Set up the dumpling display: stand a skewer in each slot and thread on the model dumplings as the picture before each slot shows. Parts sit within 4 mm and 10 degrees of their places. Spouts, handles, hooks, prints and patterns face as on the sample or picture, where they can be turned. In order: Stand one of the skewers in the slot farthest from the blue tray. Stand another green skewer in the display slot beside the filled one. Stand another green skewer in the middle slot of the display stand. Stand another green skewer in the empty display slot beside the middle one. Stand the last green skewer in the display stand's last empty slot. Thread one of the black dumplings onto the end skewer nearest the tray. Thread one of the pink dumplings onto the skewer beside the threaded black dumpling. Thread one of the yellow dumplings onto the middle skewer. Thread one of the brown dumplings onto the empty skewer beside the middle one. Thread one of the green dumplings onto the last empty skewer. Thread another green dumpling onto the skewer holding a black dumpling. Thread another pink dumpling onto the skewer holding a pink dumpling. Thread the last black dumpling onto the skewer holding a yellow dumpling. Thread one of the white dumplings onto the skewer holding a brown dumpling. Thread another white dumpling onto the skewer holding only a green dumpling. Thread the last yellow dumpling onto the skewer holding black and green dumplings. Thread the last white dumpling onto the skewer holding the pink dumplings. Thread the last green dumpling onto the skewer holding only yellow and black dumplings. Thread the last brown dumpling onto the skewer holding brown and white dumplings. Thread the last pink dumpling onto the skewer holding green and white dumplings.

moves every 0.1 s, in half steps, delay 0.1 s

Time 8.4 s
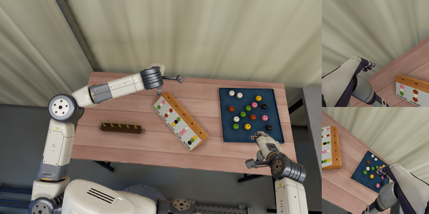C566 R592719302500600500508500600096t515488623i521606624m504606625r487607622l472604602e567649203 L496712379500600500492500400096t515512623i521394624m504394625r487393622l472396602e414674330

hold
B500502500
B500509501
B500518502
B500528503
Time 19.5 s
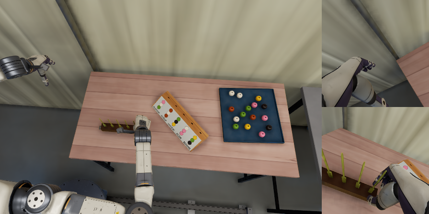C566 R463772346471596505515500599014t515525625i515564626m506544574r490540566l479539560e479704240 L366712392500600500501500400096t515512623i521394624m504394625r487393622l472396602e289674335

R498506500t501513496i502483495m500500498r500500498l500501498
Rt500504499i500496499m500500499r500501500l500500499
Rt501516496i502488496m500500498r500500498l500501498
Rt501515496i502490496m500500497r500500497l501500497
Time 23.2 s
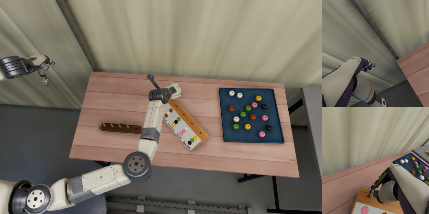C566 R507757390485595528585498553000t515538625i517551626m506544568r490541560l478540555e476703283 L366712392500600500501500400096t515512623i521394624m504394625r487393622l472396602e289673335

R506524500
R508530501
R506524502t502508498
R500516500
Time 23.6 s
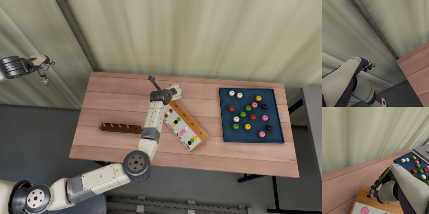C566 R508761391485595527585499553000t515537625i517552626m506544568r490541560l478540555e476704284 L366712392500600500501500400096t515512623i521394624m504394625r487393622l472396602e289674335

R498508498
hold
Rt501507498i501496499
hold
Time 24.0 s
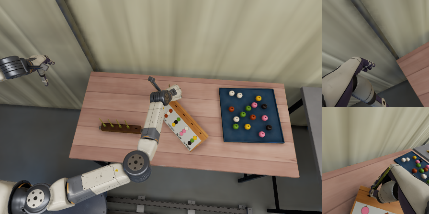C566 R508762390485595527585498553000t516537625i517552626m506544568r490541560l478540555e476704284 L366712392500600500501500400096t515512623i521394624m504394625r487393622l472396602e289674335

R500502502
R500490500
R502478502
R504470502
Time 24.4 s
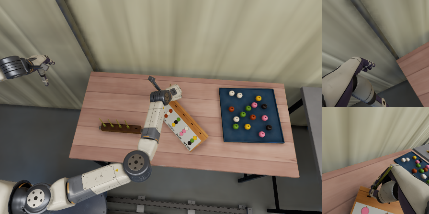C566 R508760390485595527585499553000t516538625i517552626m506544568r490541560l478540555e476704284 L366712392500600500501500400096t515512623i521394624m504394625r487393622l472396602e289674335

R504472504
R502482502
hold
hold
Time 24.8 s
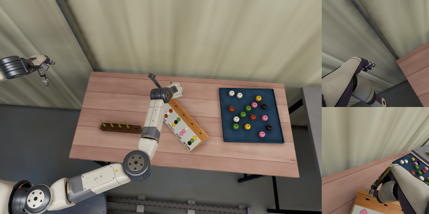C566 R509756391485595527585499553000t516538625i517552626m506544568r490541560l478540555e476703284 L366712392500600500501500400096t515512623i521394624m504394625r487393622l472396602e289674335

hold
R492506495
R485512491500498502500
R485516491
R492516495
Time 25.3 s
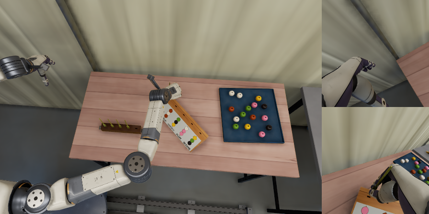C566 R506758390484595527584499554000t516538625i517552626m506544568r490541560l478540555e476703282 L366712392500600500500500400096t515512623i521394624m504394625r487393622l472396602e289674335

R498516500
R504518500
R506518500
R506518500
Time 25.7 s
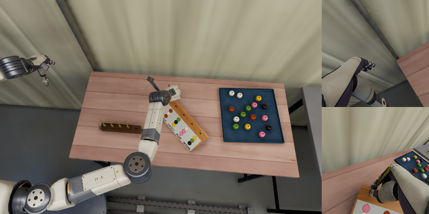C566 R507762390484595527584499554000t516538625i517552626m506544568r490541560l478540555e476704283 L366712392500600500501500400096t515512623i521394624m504394625r487393622l472396602e289674335

R502516502502500500500
R498516500
hold
R500502500
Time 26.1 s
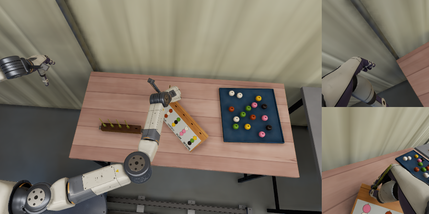C566 R507765390484595528584499554000t516538625i517552626m506544568r490541560l478540555e476705283 L366712392500600500501500400096t515512623i521394624m504394625r487393622l472396602e289674335

hold
Rt500507497
R500502500
R500510500
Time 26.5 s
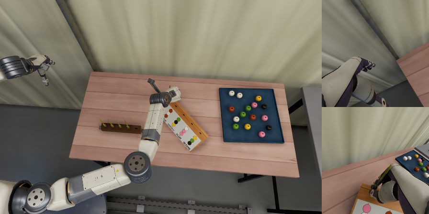C566 R507765390484595528584499554000t516538625i517552626m506544568r490541560l478540555e476705283 L366712392500600500501500400096t515512623i521394624m504394625r487393622l472396602e289674335

R500520500
R500526500
R500524500
R502514500
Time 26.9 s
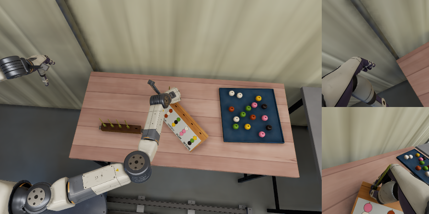C566 R507769390484595528584499554000t516537624i517552626m506544568r490541560l478540555e476706284 L366712392500600500501500400096t515512623i521394624m504394625r487393622l472396602e289674335

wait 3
Rt500504499i500498499
Rt500501500i500501500
Rt500498500i500502500
R500504500t500496500i500505501
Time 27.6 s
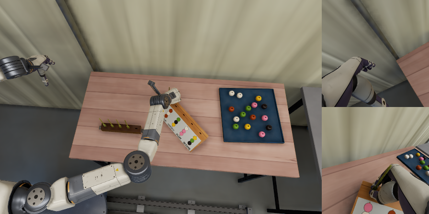C566 R507769390484595528584499554000t516535625i517551626m506544568r490541560l478540555e476706284 L366712392500600500501500400096t515512623i521394624m504394625r487393622l472396602e289674335

Rt500492499i499514500m500500502r500500501l500500501
Rt500492499i498517499m500500504r500500502l500500502
Rt500496500i498511499m500500505r500499504
Rt500502500i499503499m500500502r500499504
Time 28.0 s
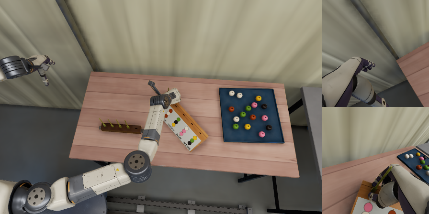C566 R507770390484595528584499554012t515528624i516565625m506544571r490541562l478540557e476706284 L366712392500600500501500400096t515512623i521394624m504394625r487393622l472396602e289674335

R502490498i500498500m500500502r500500502l501500502
R507476492i500497500m500500502r500500502
R507462482500494500500
R502456470498484500500
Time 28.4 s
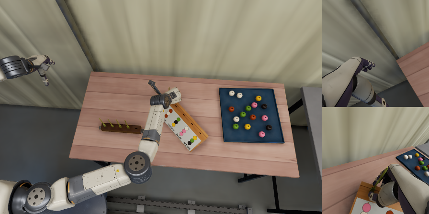C566 R508766388483595527584499555007t516531624i516563625m506544574r490540566l479540558e477705281 L366712392500600500501500400096t515512623i521394624m504394625r487393622l472396602e289674335

R487458455498474500500l500499501
R464470437500466500500
R443482426500464500500
R429492423500464500500
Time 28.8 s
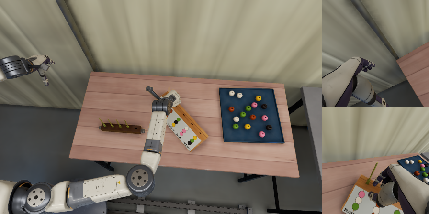C566 R501759376479595523570499572007t516531624i516563625m506544574r490540566l478539559e480703266 L366712392500600500500500400096t515512623i521394624m504394625r487393622l472396602e289674335

R421500427498466500500e506500416
R413506430498468500500e501506424 Le502504500
R408508438498468502500
R406510442500470502500
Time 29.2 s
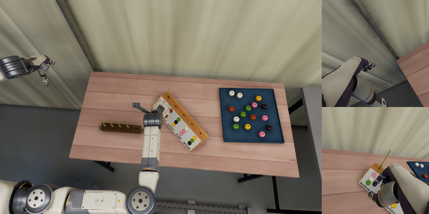C566 R483759361475595516551499586007t516531624i516563625m506544574r490540566l478539559e480704250 L366712392500600500500500400096t515512623i521394624m504394625r487393622l472396602e289674335

R403514445498470502500
R401516449498468500500
R405520457498468500500
R410526464498466500500e497504484 Le500498500
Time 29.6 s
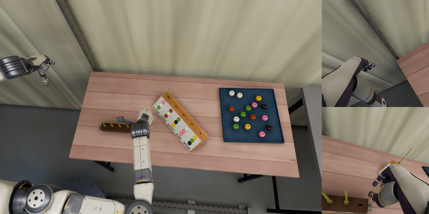C566 R463763350472596510531499595007t516531624i516562625m506544574r490540566l478539559e479703241 L366712392500600500500500400096t515512623i521394624m504394625r487393622l472396602e289674335

R428530473498470502500
R457534487500480502500
R478538497500488502500
R488536501
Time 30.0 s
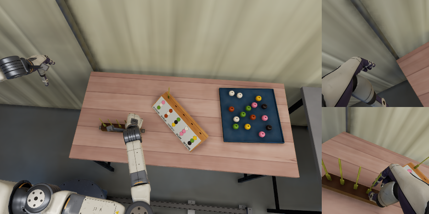C566 R453770347471595505516500599007t516531624i516562625m506544574r490540566l478539559e479703242 L366712392500600500501500400096t515512623i521394624m504394625r487393622l472396602e289674335

R492528501
hold
hold
hold
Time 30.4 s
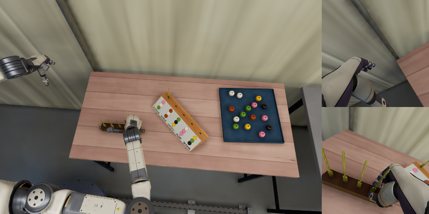C566 R452773347470595505515500599007t516531624i516562625m506544574r490540566l478539559e480703243 L366712392500600500501500400096t515512623i521394624m504394625r487393622l472396602e289674335

hold
R500500500t499504500i500496500
hold
Ri500495500
Rt500504500i501495500
Ri500495500
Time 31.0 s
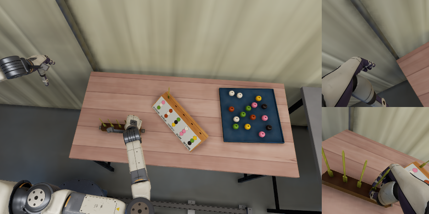C566 R452773347470595505515500599001t515535624i516558625m506544574r490540566l478539559e480703243 L366712392500600500501500400096t515512623i521394624m504394625r487393622l472396602e289674335

Rt500504500i500495500
Rt500504500i501495500
Rt500501500i500497500
Rt501504499i501495498m500500499r500500499l501500499
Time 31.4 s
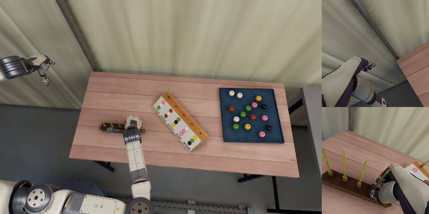C566 R452773347470595505515500599000t515538625i516554626m506544574r490540566l478539559e480703243 L366712392500600500501500400096t515512623i521394624m504394625r487393622l472396602e289674335

Rm500500497r500500497l501501498
R500498500t500507498i501493498l501500497
R500484500t500507498m500500497r500500497
R500468500m500500497r500501497l500500498
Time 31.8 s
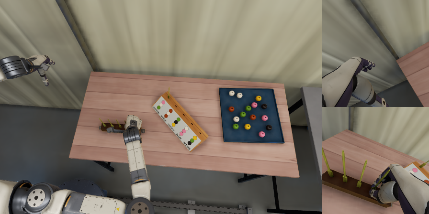C566 R452773347470595504515500599000t515538624i516553626m506544571r490540563l479539557e480703243 L366712392500600500501500400096t515512623i521394624m504394625r487393622l472396602e289674335

R500456500500502500500m500500497
R504454500500506500500
R518458507500516500500
R535466516500526500500
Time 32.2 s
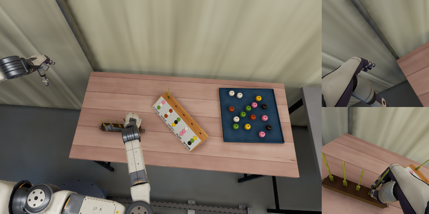C566 R452764347471595506518500598000t515538625i516553626m506544568r490541561l479540555e479703240 L366712392500600500501500400096t515512623i521394624m504394625r487393622l472396602e289674335

R560474528500532500500
R582480536500534498500
R592484540502534498500e502504524
R593488542502532500500e502504530
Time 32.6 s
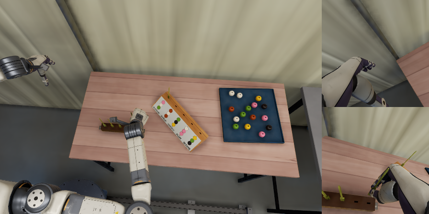C566 R466758353473596512540500591000t515538625i516553626m506544568r490541561l479540555e480703243 L366712392500600500501500400096t515512623i521394624m504394625r487393622l472396602e289674335

R595490545502530500500e504502536
R595492545500532498500e503500542
R595496543500532498500
R595494545502532498500
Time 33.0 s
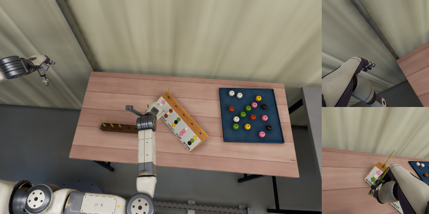C566 R486757362477595519560499580000t515538625i516553626m506544568r490541561l479540555e481703252 L366712392500600500501500400096t515512623i521394624m504394625r487393622l472396602e289674335

R595494543502530498500
R593494542502532498500
R590496540500532498500
R580496537500528498500
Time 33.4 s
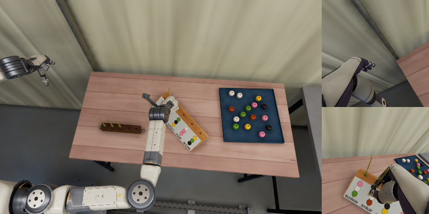C566 R506755372482595525576498564000t515538625i516553626m506544568r490541561l479540555e480703264 L366712392500600500501500400096t515512623i521394624m504394625r487393622l472396602e289674335

R560496528500522498500
R541496519502514498500t502506498i501495498r500501499l500501499
R521498509500508498500
hold
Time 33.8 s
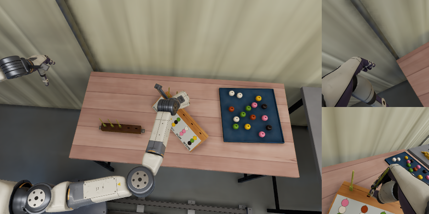C566 R518754377486595527585498553000t515538625i517552626m506544568r490541561l478540555e479704271 L366712392500600500501500400096t515512623i521394624m504394625r487393622l472396602e289674335

hold
hold
R494506498500500504500
R490512495497500510500
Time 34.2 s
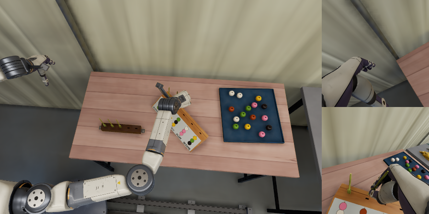C566 R518754377486595527585498553000t515536625i517551625m506544568r490542560l478541555e479704272 L366712392500600500501500400096t515512623i521394624m504394625r487393622l472396602e289674335

R492514495
R498514498498500506500
R502516498
R504516500
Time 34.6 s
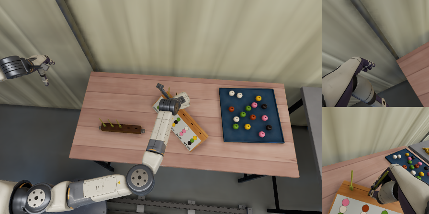C566 R517757376481595525585503552000t515536625i517551625m506544568r490542560l478541555e479704272 L366712392500600500501500400096t515512623i521394624m504394625r487393622l472396602e289674335

R506518500e502498506
R506518502e500496506
R502516502
R498514500
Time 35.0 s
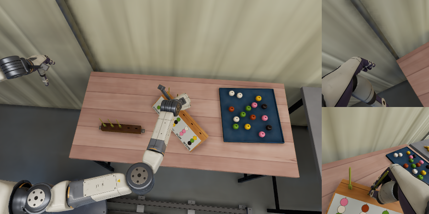C566 R518761377481595525585503553000t515536625i517551625m506544568r490542560l478541555e479704273 L366712392500600500501500400096t515512623i521394624m504394625r487393622l472396602e289674335

hold
hold
hold
R500510500
